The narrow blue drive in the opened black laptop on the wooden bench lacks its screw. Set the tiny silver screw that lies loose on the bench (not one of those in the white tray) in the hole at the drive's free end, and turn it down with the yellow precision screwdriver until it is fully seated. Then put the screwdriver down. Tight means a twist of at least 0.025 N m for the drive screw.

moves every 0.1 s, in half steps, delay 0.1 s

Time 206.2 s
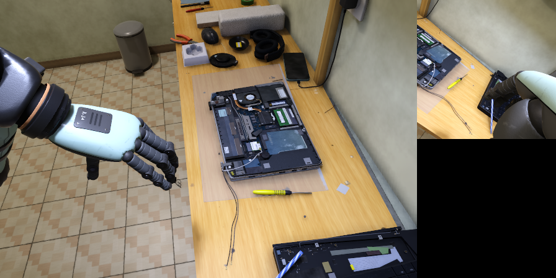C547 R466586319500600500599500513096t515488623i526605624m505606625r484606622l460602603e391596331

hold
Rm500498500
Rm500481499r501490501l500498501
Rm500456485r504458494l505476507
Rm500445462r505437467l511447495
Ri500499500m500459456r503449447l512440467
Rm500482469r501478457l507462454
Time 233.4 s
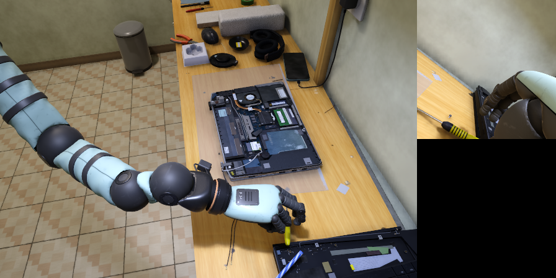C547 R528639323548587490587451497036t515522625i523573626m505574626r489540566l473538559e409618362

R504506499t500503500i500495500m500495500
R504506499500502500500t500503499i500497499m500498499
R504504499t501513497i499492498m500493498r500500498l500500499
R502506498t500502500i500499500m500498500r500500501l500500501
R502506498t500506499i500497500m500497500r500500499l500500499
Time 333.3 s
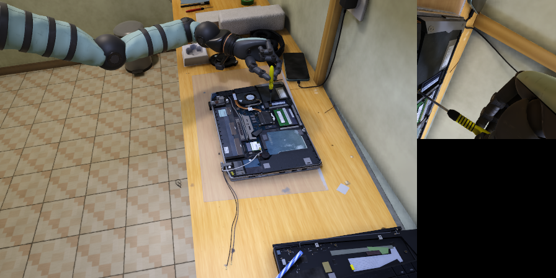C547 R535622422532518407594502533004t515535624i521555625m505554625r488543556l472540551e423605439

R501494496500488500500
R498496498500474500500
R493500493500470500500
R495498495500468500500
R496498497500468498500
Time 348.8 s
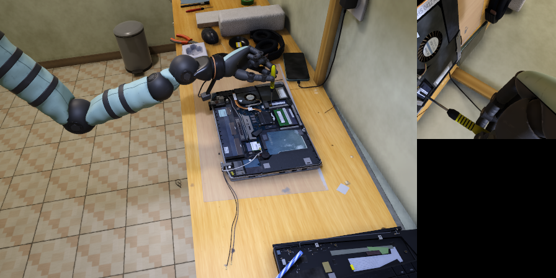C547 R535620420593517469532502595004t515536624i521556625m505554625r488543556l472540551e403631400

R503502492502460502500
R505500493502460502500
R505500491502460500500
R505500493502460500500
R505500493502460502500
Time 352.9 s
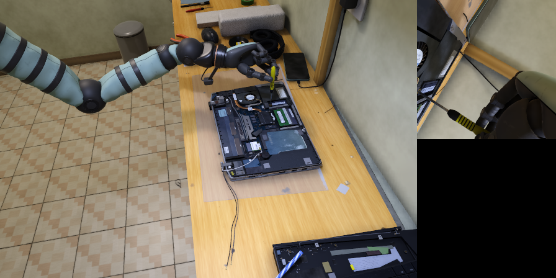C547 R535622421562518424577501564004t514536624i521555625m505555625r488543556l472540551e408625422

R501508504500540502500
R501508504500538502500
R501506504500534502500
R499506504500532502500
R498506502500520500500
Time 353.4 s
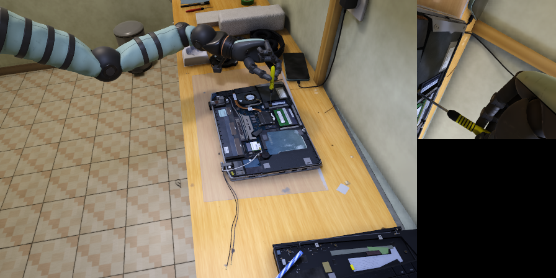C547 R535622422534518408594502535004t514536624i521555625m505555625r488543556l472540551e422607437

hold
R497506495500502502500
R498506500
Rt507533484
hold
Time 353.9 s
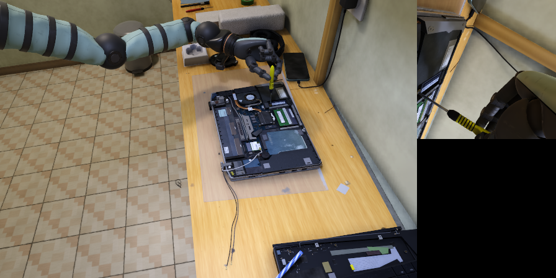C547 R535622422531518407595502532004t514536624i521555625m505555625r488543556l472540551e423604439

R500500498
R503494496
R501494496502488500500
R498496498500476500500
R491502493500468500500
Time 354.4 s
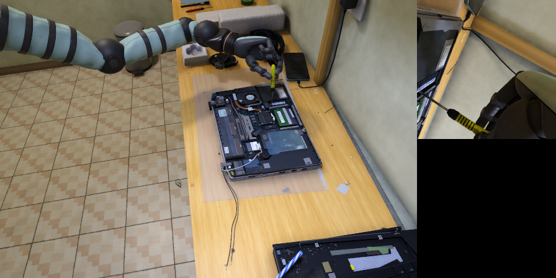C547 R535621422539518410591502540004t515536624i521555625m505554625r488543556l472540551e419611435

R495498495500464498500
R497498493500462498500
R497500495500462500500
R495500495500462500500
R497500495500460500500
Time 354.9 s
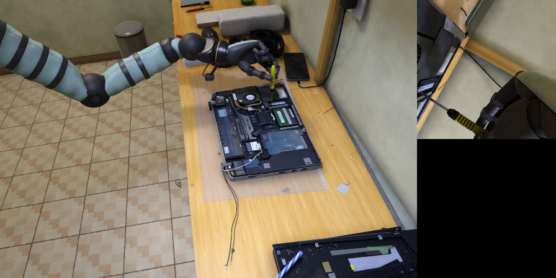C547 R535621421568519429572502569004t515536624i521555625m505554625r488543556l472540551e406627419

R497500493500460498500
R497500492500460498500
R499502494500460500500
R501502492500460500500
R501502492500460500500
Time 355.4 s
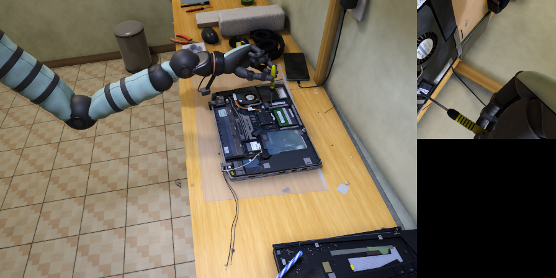C547 R535621421589518458542502591004t515536624i521555625m505554625r488543556l472540551e401632405

R501500492502460500500
R501500492502460500500
R503502492502460500500
R503502492502460502500
R505500493502460502500
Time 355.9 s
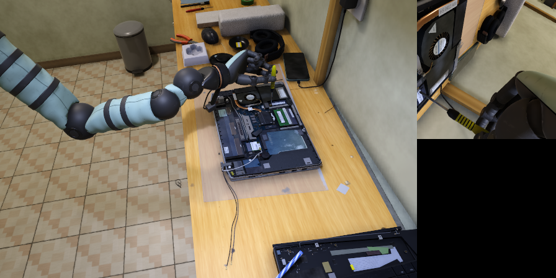C547 R535621420598518493506503600004t515536624i521555625m505554625r488543556l472540551e409627392

R505498493502460500500
R505500493500462500500
R505500493500462502500
R505498493502464502500
R505496493502470502500
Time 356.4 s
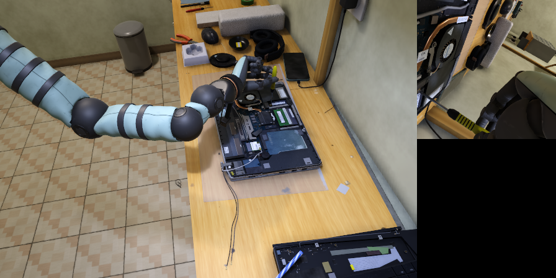C547 R535621420594518528471503596004t515536624i521555625m505554625r488543556l472540551e425612380

R500498498500482500500t504533484
R500500500500492500500
hold
hold
R500500502
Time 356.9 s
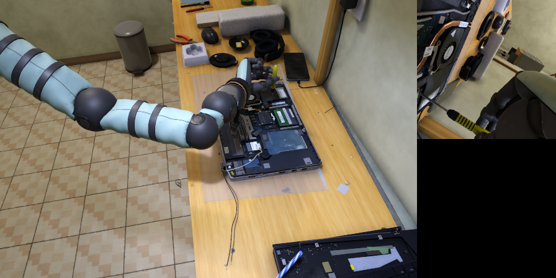C547 R536621420591518536463502593004t515536624i521555625m505555625r488543556l472540551e430605377

R497502504
R497504504
R500506500
R500504500
hold
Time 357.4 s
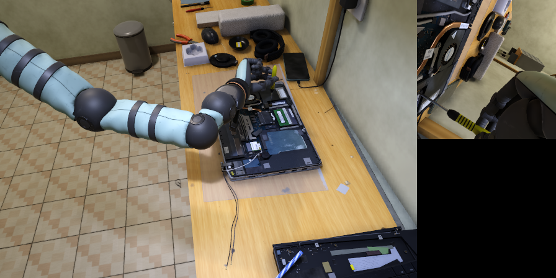C547 R535622420591518536463502593004t514536624i521555625m505555625r488543556l472540551e430605377

hold
R498504498
R499508496500502500500
R498508500500514502500
R497506504500526502500
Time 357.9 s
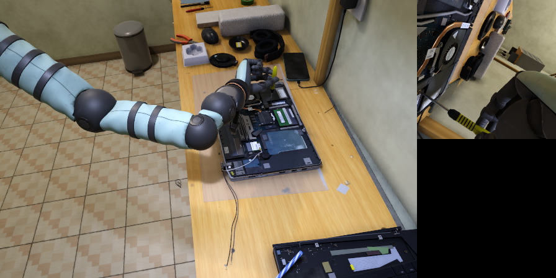C547 R536622419593518532467502594004t514536624i521556625m505554625r488543556l472540551e428609378

R493508509500532500500
R495506507500536500500
R495506507500538500500
R495506507500540500500
R495506507500540500500
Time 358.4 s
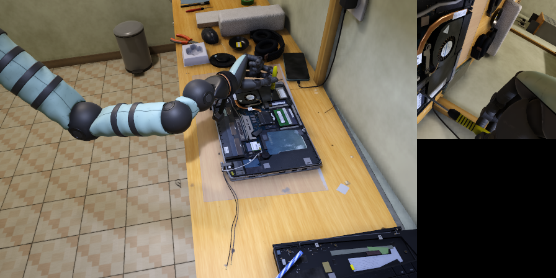C547 R535622420598518500499502600004t514536624i521555625m505555625r488543556l472540551e412625390

R497506508500540500500
R497506508500540500500
R497506508500540500500
R497506508500540502500t507533484
R499506506500540502500
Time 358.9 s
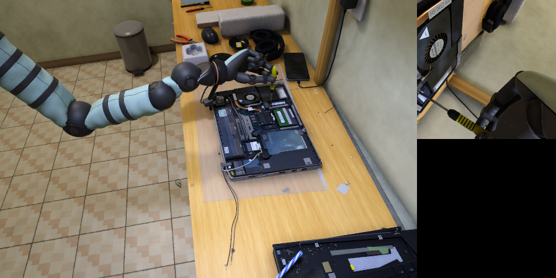C547 R535622421592518465535502594004t514536624i521555625m505555625r488543556l472540551e401632402

R501506506500540500500
R501506508500542500500
R501506508500542502500
R501506508498540502500
R501508506498540502500
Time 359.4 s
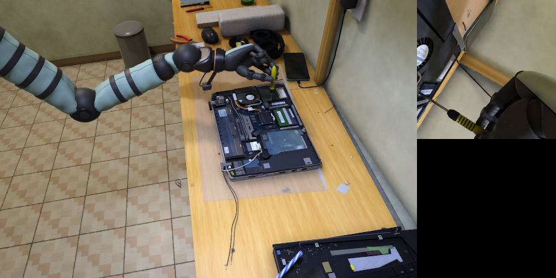C547 R535622421573518434567502575004t515536624i521555625m505555625r488543556l472540551e404629416

R501508506500540500500
R501508506500540500500
R501508504500542502500
R501506504500540502500
R501506504500534502500
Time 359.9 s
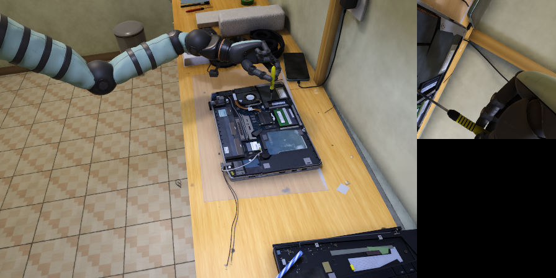C547 R536622422545518412589501546004t514536624i521555625m505555625r488543556l472540551e416615432

R499508504500530502500
R498506502500520502500
hold
hold
hold
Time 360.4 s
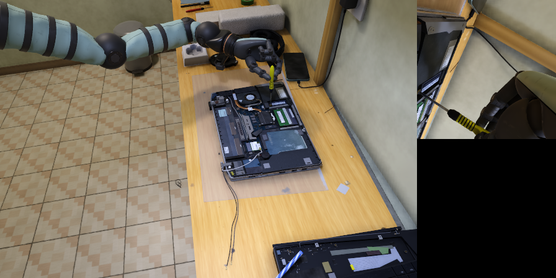C547 R535622422531517407595502532004t515536624i521555625m505554625r488543556l472540551e423604439

R500500500
R502494498502498500500
R501494496502488500500
R499496496500476500500
R493500495500468500500
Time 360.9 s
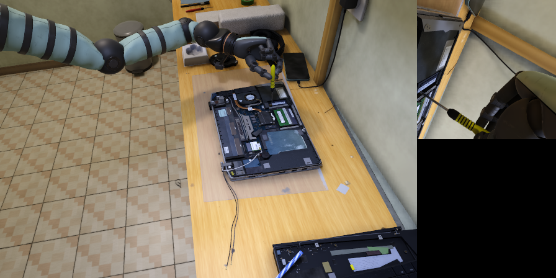C547 R536621422540519410591502541004t515536624i521555625m505554625r488543556l472540551e419611435

R494498497500466500500
R497498495500468500500
R497498495500468498500
R497500495498466498500
R495500493498466500500
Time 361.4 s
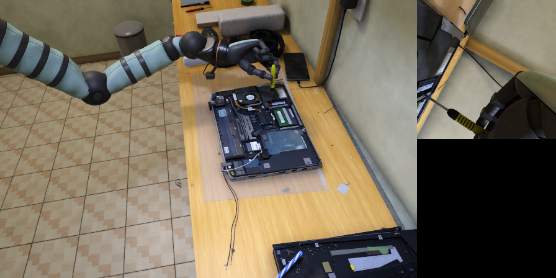C547 R535621421566518427574502567004t515536624i521555625m505554625r488543556l472540551e407626421

R497500493500468500500
R499500494502468500500
R499500496500466500500
R499500494500468500500
R499502496502480500500
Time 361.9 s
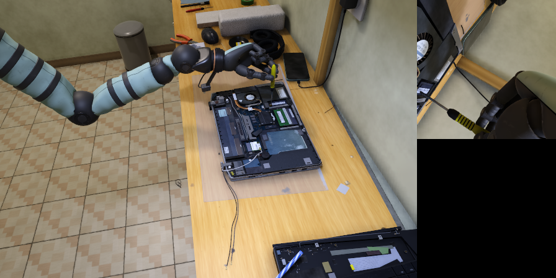C547 R535620421585518450551503586004t515536624i521555625m505554625r488543556l472540551e401631408

hold
R502500502500498498500
hold
hold
R499500496500484500500
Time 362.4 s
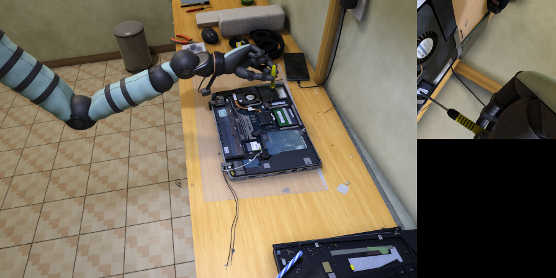C547 R535620421586518453548502588004t515536624i521555625m505554625r488543556l472540551e401632407

R497500492500468500500
R498502486500462500500
R501500492500460500500
R501500494500460502500t504533484
R501500492500460502500
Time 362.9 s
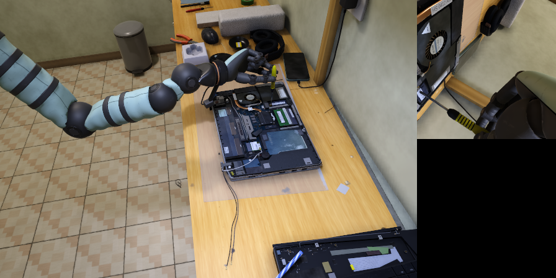C547 R535621420597518484516503599004t515536624i521555625m505554625r488543556l472540551e406629395

R501502492502460500500
R503500492502460500500
R503500492500460500500
R505500493500462500500
R503500494500464502500
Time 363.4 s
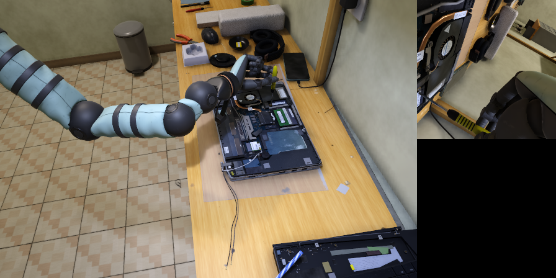C547 R535621419597517519480502598004t515536624i521555625m505555625r488543556l472540551e420617383

R503498494500466502500
R503496496500476500500
R502498498500490500500
R498502502
hold
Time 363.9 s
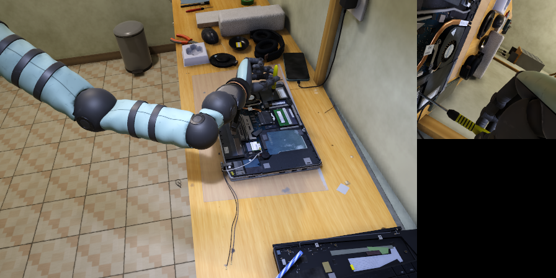C547 R535621419592518536463502593004t515536624i521555625m505555625r488543556l472540551e430605377

hold
R500502502
R497504506
R497504506
R498504502
hold
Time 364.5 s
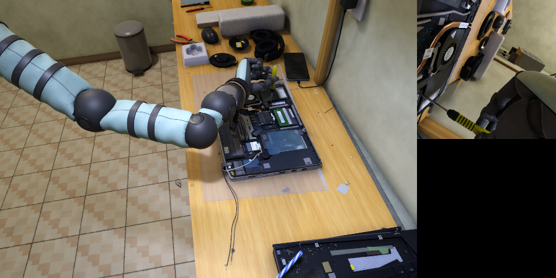C547 R535622420592518536463502593004t515536624i521555625m505555625r488543556l472540551e430606377

R500502498
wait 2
R498504498
R498508498
R498508502500512502500
R497508504500526502500
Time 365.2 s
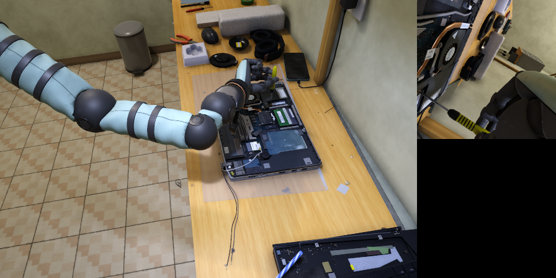C547 R536622419592518535464502593004t514536624i521556625m505554625r488543556l472540551e428609378

R493508509500532500500
R495506507500536500500
R495506507500540500500
R495506509500540500500
R495506507500540500500t507533484
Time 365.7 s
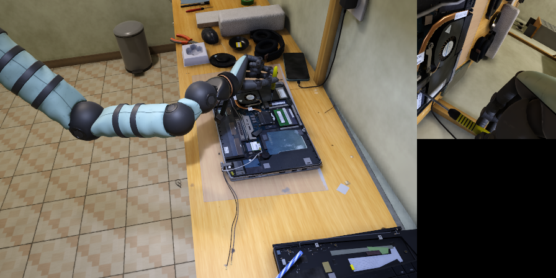C547 R535622420598518504496502600004t514536624i521555625m505555625r488543556l472540551e412625390

R497506508500540500500
R497506508500540500500
R497506508500540502500
R497506508500540502500
R499506508500540500500
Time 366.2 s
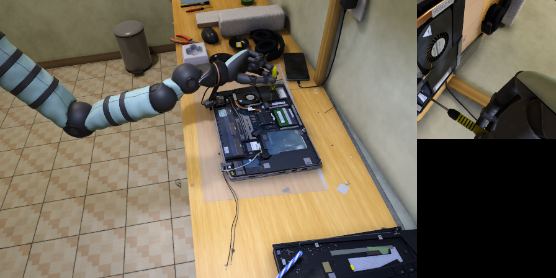C547 R535622421593518468532502595004t515536624i521555625m505555625r488543556l472540551e401632402

R499506508500540500500
R501506508500540500500
R501506508498540502500
R501508508498540502500
R501508508500540500500
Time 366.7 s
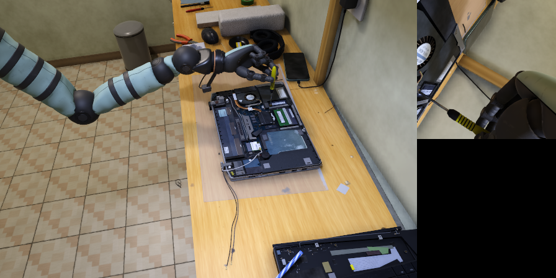C547 R535622421576518437564502577004t515536624i521555625m505555625r488543556l472540551e404629416

R501508506500542502500
R501508506500542502500
R501508506500540502500
R501508504500538502500
R501508504500534502500
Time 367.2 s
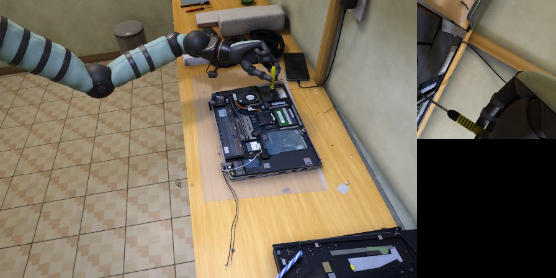C547 R536622422548518414587501549004t514536624i521555625m505555625r488543556l472540551e416615432

R499506504500530502500
R498506502500520502500
hold
hold
hold
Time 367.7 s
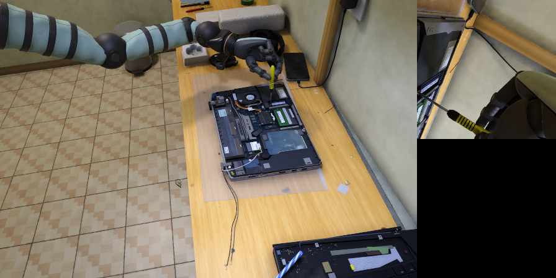C547 R535622422531518407595502532004t515536624i521555625m505555625r488543556l472540551e423604439

R500500500
R500496498500498500500
R501496496500488500500
R499496496500476500500
R495498495500470500500
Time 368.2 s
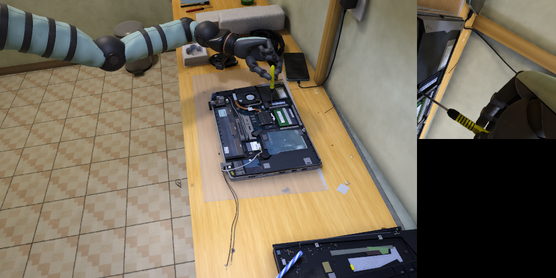C547 R536621422537518409592502538004t515536624i521555625m505554625r488543556l472540551e419611435

R493500495500464500500
R495500495500462500500
R495500493500462500500
R497498495500462498500
R497500495500460498500
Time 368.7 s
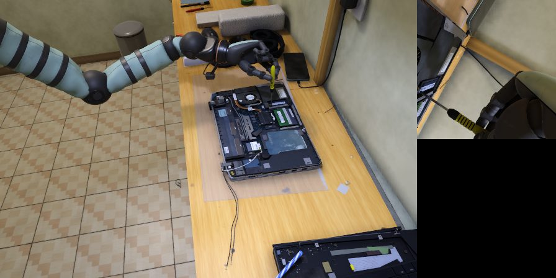C547 R535621421565518427574502567004t515536624i521555625m505554625r488543556l472540551e406627419

R497502493500460500500
R497500492500460500500
R499500494500460500500
R499502494502460500500
R501502494502460500500
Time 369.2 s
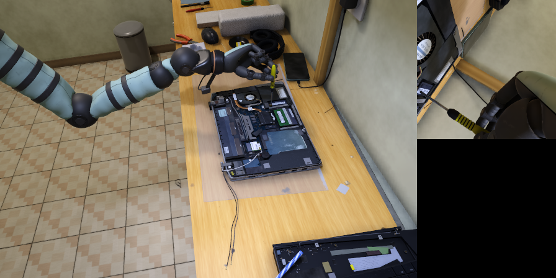C547 R535621421588518455545503589004t515536624i521556625m505554625r488543556l472540551e401632405

R501502492502462500500
R501502492502460500500
R501502492500460500500
R503500490500460500500
R505500493502460502500
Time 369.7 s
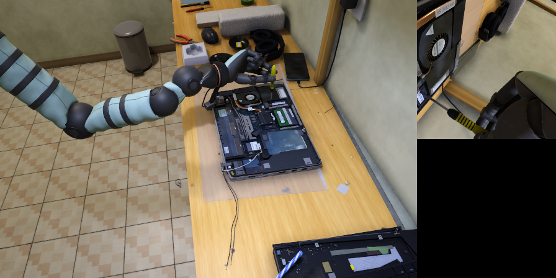C547 R535621420598517489510503599004t515536624i521556625m505554625r488543556l472540551e409627392

R505500493502460502500
R505500493502460502500
R505500493502462502500
R505498493502466500500t504533484
R505498495502468500500
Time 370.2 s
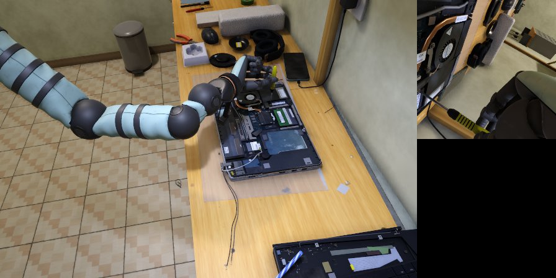C547 R535621420595518525474503597004t515536624i521556625m505554625r488543556l472540551e425612380

R503498496502480502500
R502496498
hold
hold
R500500500
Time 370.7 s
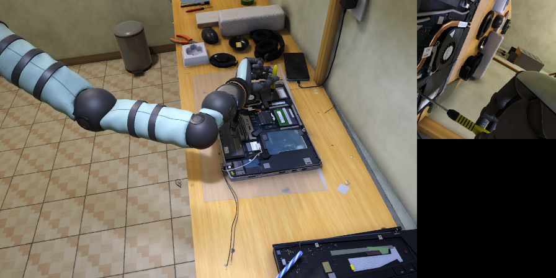C547 R535621420592518536463502593004t515536624i521555625m505555625r488543556l472540551e430605377

R498502502
R498504502
R500504500
hold
hold
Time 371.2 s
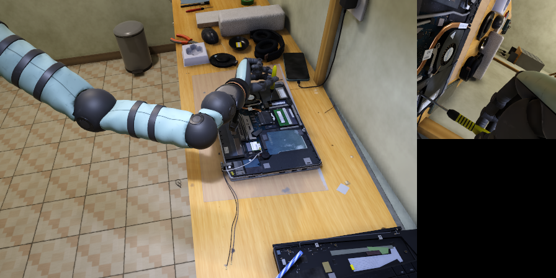C547 R535622420592518536463502593004t514536624i521555625m505555625r488543556l472540551e430606377

R498504498
R498508498498502500500
R498508500498512500500
R497508506500524500500
R493508507500532500500
R495506507500536502500
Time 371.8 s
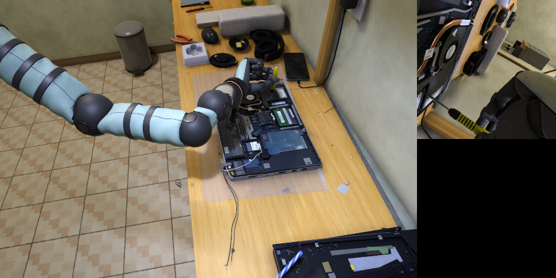C547 R535622420595518524475502597004t514536624i521556625m505554625r488543556l472540551e421616382

R495506507500538500500
R495506509500540500500
R495506507500540500500
R497506508500540500500
R497506508500540500500
